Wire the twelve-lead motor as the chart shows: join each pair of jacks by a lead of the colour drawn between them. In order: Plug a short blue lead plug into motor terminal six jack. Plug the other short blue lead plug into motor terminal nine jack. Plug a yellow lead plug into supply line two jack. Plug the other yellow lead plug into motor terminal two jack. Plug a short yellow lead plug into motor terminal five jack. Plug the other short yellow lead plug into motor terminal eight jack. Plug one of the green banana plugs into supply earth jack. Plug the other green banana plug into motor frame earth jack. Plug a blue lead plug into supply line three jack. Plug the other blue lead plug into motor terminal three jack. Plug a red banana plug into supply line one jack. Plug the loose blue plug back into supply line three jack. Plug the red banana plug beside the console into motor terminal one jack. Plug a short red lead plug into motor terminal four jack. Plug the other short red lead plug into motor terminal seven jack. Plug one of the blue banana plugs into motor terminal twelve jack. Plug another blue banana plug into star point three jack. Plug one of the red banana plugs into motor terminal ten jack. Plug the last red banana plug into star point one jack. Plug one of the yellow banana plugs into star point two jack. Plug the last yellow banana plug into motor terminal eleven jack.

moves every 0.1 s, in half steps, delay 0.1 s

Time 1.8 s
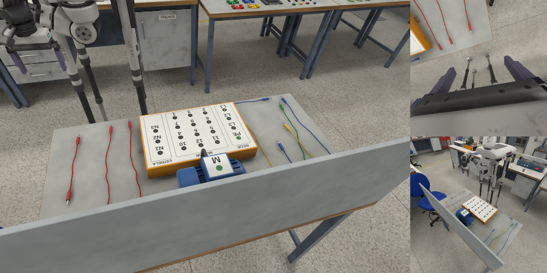C548 R373622423499600500402500479110e301582476

hold
R503500500
R511500497501500496500
R526500495503500489500e503502489
R544500490504500482500e504502482
R564498488506502475500e509500475
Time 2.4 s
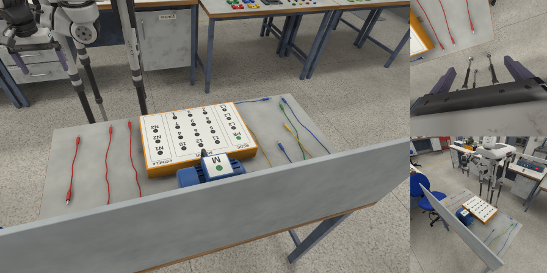C548 R376622423503600501402503479110e302582475

R584496485509502466500e510504465
R601490483512504458500e515506458
R616480478515506452500e519506451
R630470476519510448500e523506444
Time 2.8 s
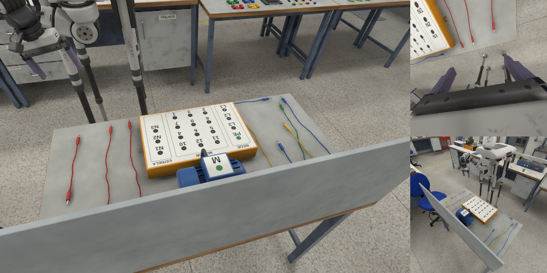C548 R391621420524597507405525481110e304583468

R642458470523514444500e529506438
R649444463527520439500e533508434
R652432455533526437500e539510431
R655422443537530435500e546510430
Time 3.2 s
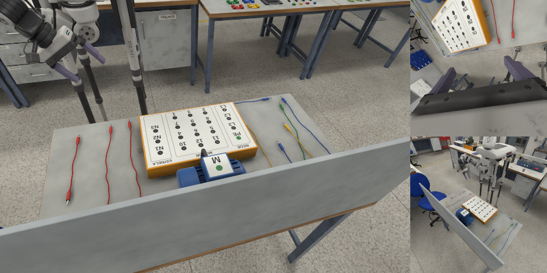C548 R419613415558579517420560496110e310583456

R651416428542536437500e553510428
R644414409546542438500e559512428
R635416392551548441500e564512428
R626428374556552445500e570512431
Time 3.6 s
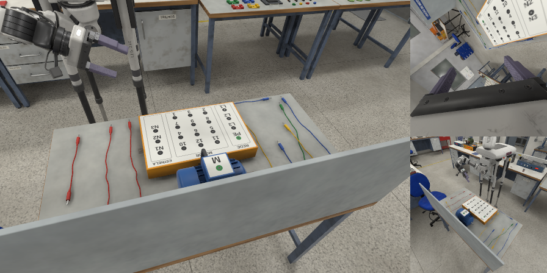C548 R449598401589543516454583532110e321585441

R613446358558556451500e576512434
R598468348560560458500e580512438
R585494344560562464500e583512444
R571520344561564471500e588510450
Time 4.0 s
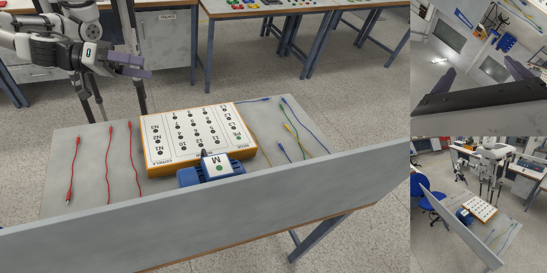C548 R472586375599510490500570572110e336587428

R559546349561564477500e591512456
R545564363558566482500
R534586380557564489500
R522596400552562493500e587510474
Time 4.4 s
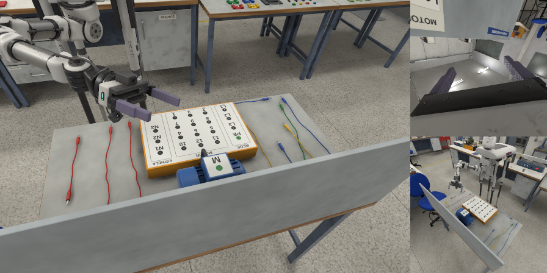C548 R485593346588506452544534583110e354589419

R511602419548560498500e584512477
R503606441544558502500
R496602459541554505500
R493596476537548506500
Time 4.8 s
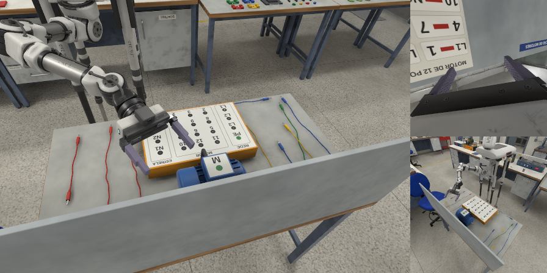C548 R488612329562524425575507565110e370590414

R490584487532544507500e565504498
R490572498525538509500e559500501
R489560506523532509500e549500502
R489548508518526507500e538502502
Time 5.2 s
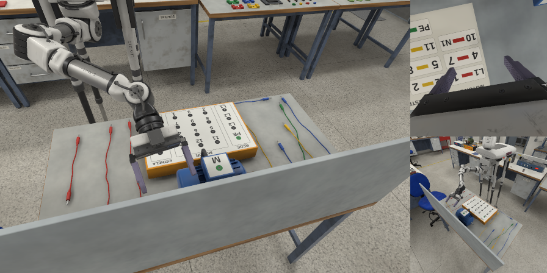C548 R486629326536543418592499540110e383592414

R490536507514520506500e533502502
R494526508508514506500
R497514506506508503500
hold
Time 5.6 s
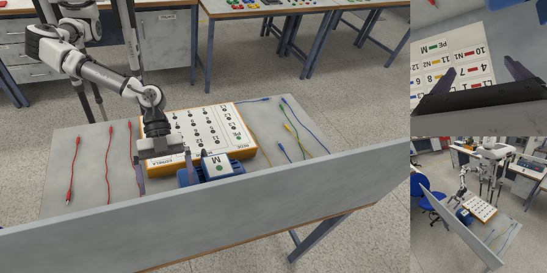C548 R484637327522553418597500526110e390592414

R499502499501502501500
R500500500
hold
hold
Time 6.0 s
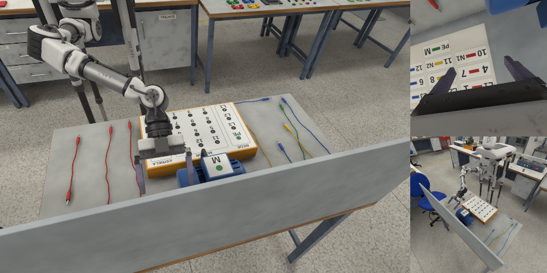C548 R484638328520554418597500524110e391592414

hold
R500500500 B500503500
B501508501
B501513502
B502517502
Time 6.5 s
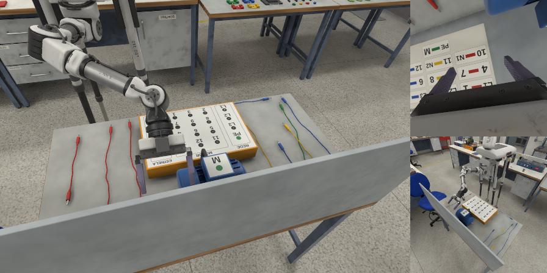C548 R485638328520554418597500524110e392592414

B502520502
B503524502
B503528503
B503532504
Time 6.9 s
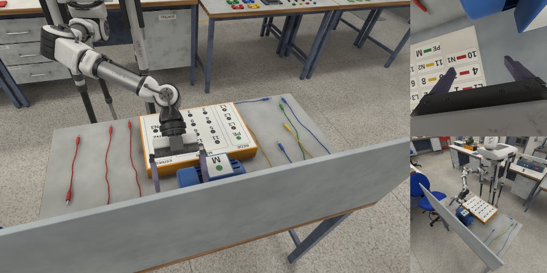C548 R494638329520554418597500524110e401592415

B503535504
B504538504
B505541504
B505543505
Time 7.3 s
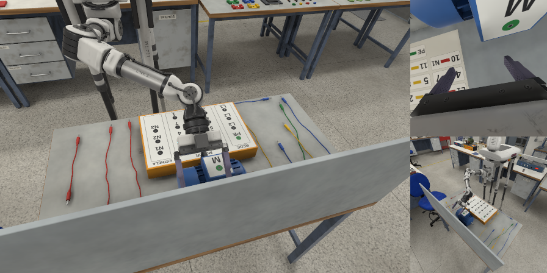C548 R510638333521554419597500525110e416592417

B504544505
B504546506
B505547506
B505548506
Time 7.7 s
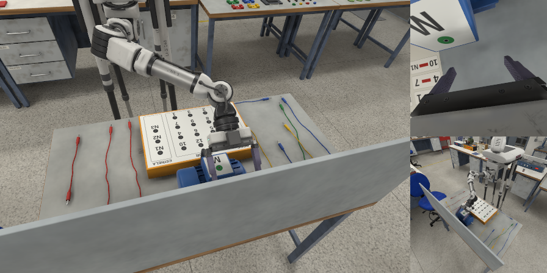C548 R531638337522554419596500527110e435592420

B505548505
B505548505
B505547505
B505547505
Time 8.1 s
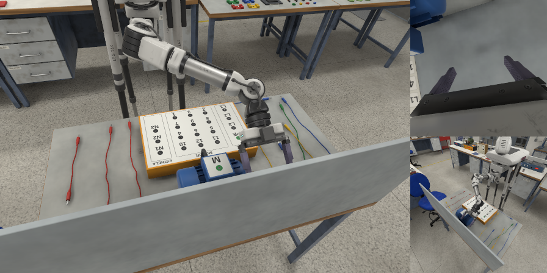C548 R554638341524554419596500528110e457592423

B504545505
B504543505
B504541505
B504539504
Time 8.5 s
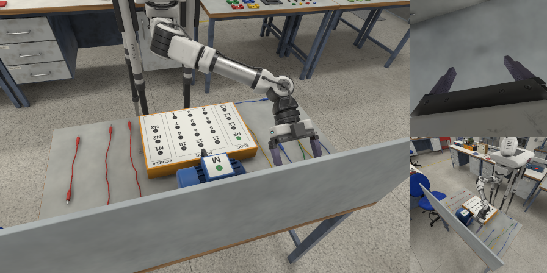C548 R575638346525554420596500530110e477592427

B504536504
B504533504
B503529504
B502525503
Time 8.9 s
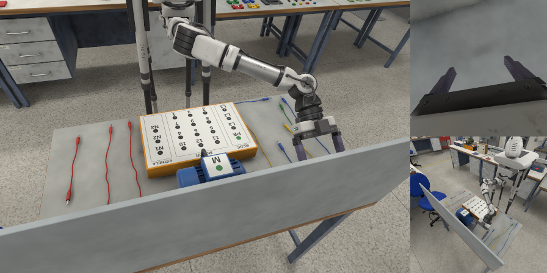C548 R592638350526554420595500531110e493592430

B502521502
B502518502
B502514501
B501509501
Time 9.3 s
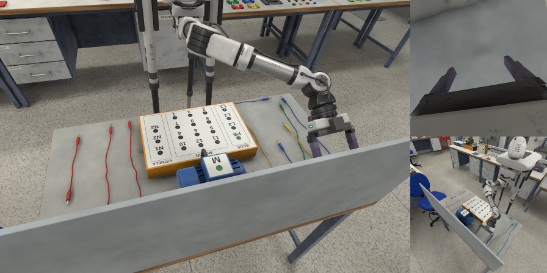C548 R603638353526554420595500531110e503592432

hold
hold
hold
hold
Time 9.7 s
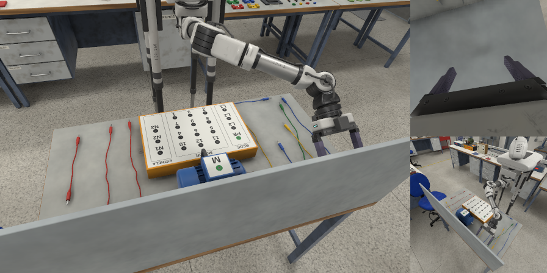C548 R605638354526554420595500531110e506592432

hold
R497524500500500500460
R496552499500500500460
R494586497500500500460
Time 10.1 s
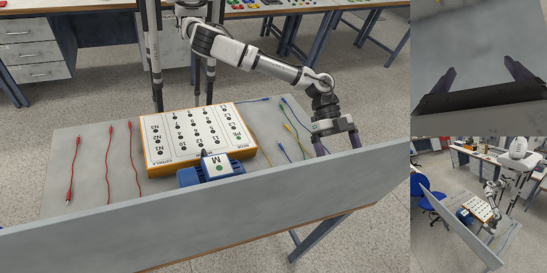C548 R605640354526554420595500531110e505593432

R493606496e503548489
R492618497500502500460
R492618497500502500460
R496606496501500499461
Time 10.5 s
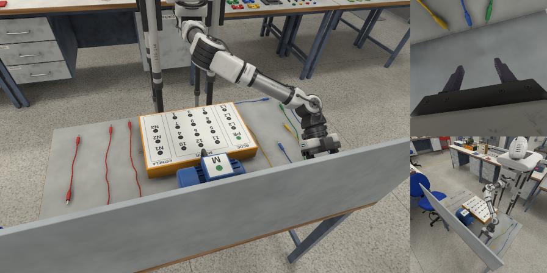C548 R603661353526554420595500531062e506602430

R497590491501500499500
R499568493
R500550494
R501526496
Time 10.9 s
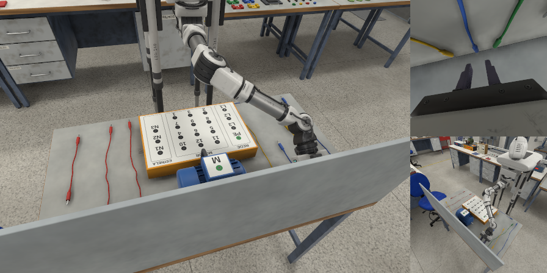C548 R603678352526554420595500531030e508614429

hold
hold
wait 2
R500516497499500501494e510504502
R503530494
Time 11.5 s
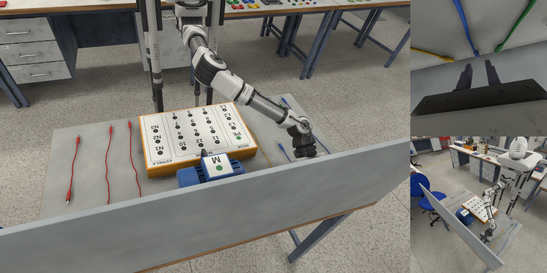C548 R603680351526554420595500531030e509616429

R504536493
R503530492500502500500
R501516493
hold
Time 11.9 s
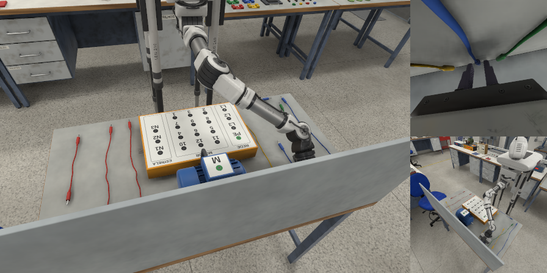C548 R604686350525554420595501530024e511620430

hold
R500502500501500501476
hold
hold
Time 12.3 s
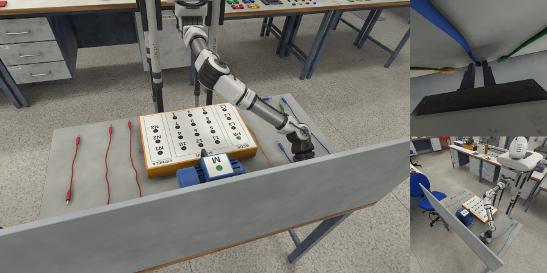C548 R604687349525554420595501530011e512620430

hold
hold
hold
R497476503501498499500
R489450508501500499500
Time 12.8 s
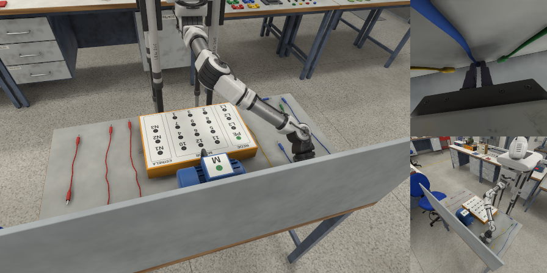C548 R604687350525554420595501530011e512620430

R460428525507510501500
R435432545516520504500e448426495
R417446556525528506500e451426498
R413462557531534506500
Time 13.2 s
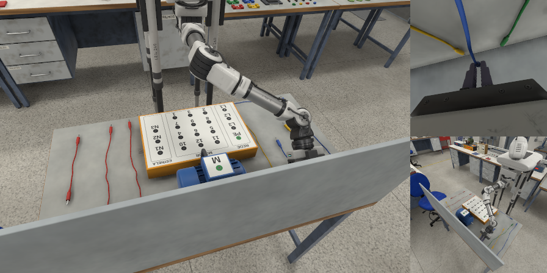C548 R595674356518560422597500522011e504610428

R417474556537540506500
R422478552540542503500
R429480547541544499500
R430482543541544496500
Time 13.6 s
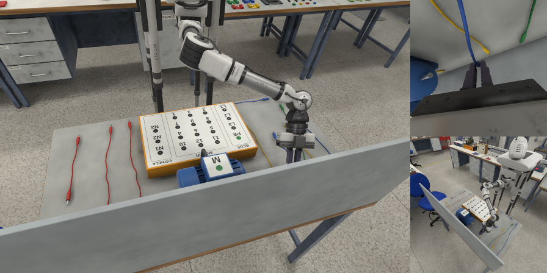C548 R579669366497577437600500496011e497601429

R433482540541546493500e473488501
R432482536540546492500e467490501
R435482533538546488500e459496501
R433484532537546483500e449504500
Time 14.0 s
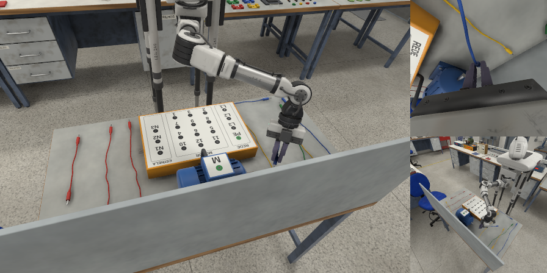C548 R565665374486591462594500466011e491599429

R433484532537546481500e438506502
R432482530536546479500
R429484530533544476500
R428486532530544473500
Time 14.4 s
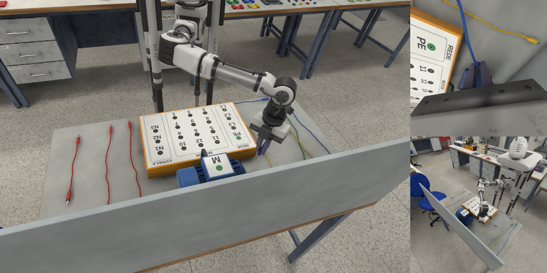C548 R552662381491599489578500438011e479600429

R426486533527544471500e395518522
R423484533526546469500e388518532
R418486536523546469500e378524544
R415488539522544468500e375530555
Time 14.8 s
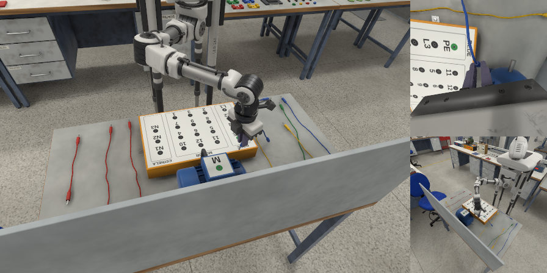C548 R537659387511599507555500417011e458603433

R411488543517542466500
R405486546513542465500
R399490551510540465500e370550605
R396498554509538469500e380552618
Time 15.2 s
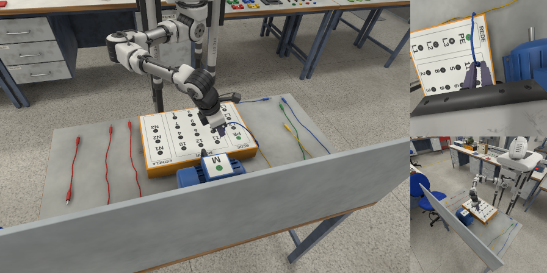C548 R519657396537592510528499404011e432610447

R405512554507530473500e401550616
R419526546503524480500
R449542531503514489500
R476538513
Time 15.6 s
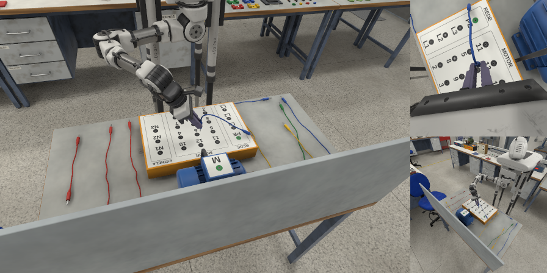C548 R501660406554584504508500400011e411621470

R494530506501500499500
hold
hold
hold
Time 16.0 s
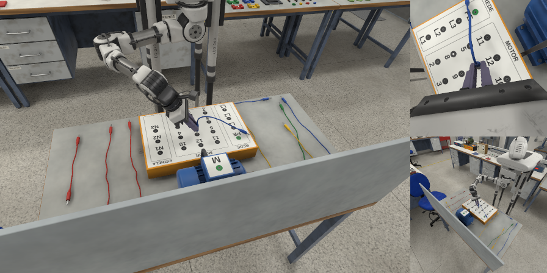C548 R499665407555583504507501400011e409626475

hold
hold
R499504501
R499508504
R499510507
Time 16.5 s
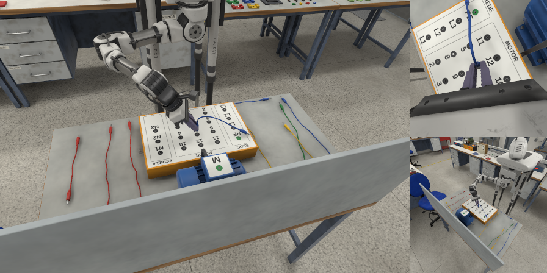C548 R499665407555583504507501400011e409626475

R500510506
R500512503
R500514500
R500514500e500496500
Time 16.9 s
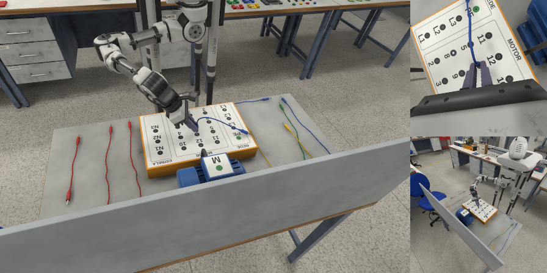C548 R499667408555583504507501400011e408627476

R499512499e500494500
R499512499e500498500
R499516499e500510503
R499520499
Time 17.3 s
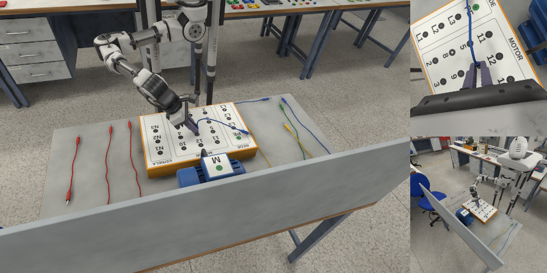C548 R499669408556583504507501400011e408627476

R499518499
R499518499
R499522499
R499526499
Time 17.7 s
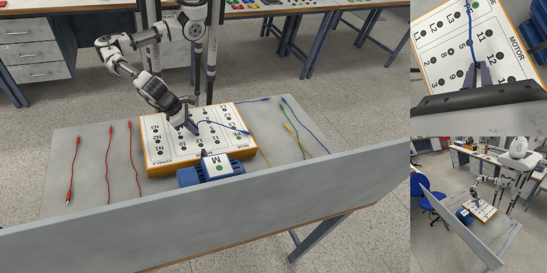C548 R499670408556583504507500400011e409629476

R499502499
hold
R499500499500500503500
hold
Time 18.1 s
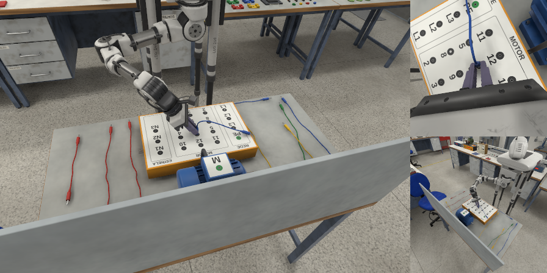C548 R499671408555583505507501400011e409629476

hold
hold
R497500500500500503500
hold
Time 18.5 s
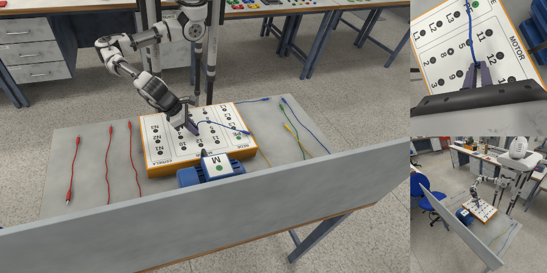C548 R499671408556583504507500400011e409629476

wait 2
R497504500
R497510500
R497514500
R497520500
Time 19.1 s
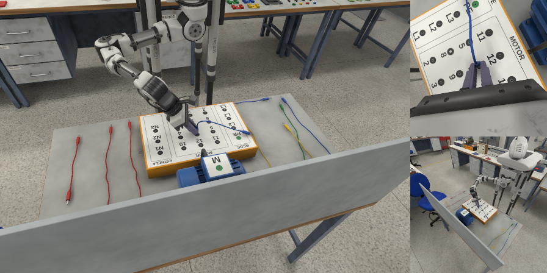C548 R499671408556583504507500400011e409629476

R497524500
R496530499
R499502499501500501500
R499498499501500504500
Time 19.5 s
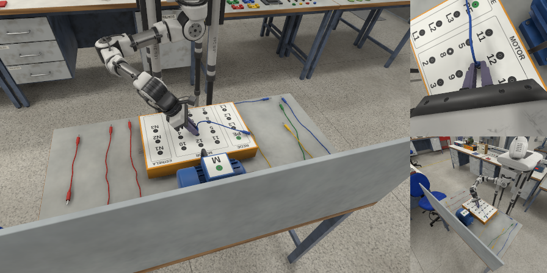C548 R499672408557582504507500400011e409630477

hold
hold
hold
hold
hold
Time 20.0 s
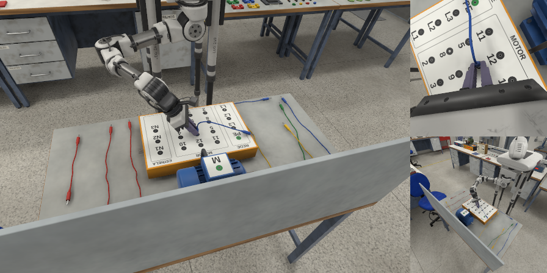C548 R499672408555583505507501400011e409630476

R497494500499502501500
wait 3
R500500500
hold
hold
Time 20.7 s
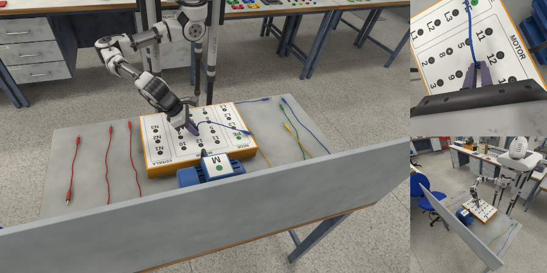C548 R499672408554584504506500400011e409629476

hold
R500500500500500500519
hold
hold
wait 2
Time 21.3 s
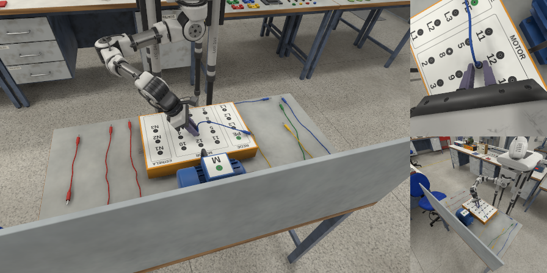C548 R499672408555584504506500400027e409630476

hold
R494490500
R486464500
R484438498501504501500
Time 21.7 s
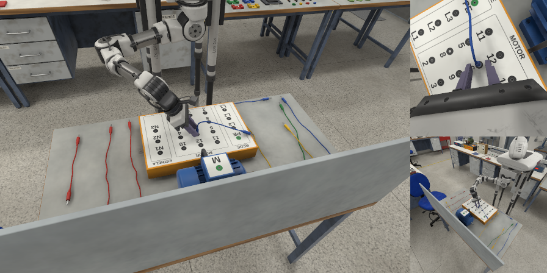C548 R499670408555584504506500400030e409629476

R500426500500518506500e494442503
R521432502501532513500
R535452502503546517500
R541476502505552520500e513414482
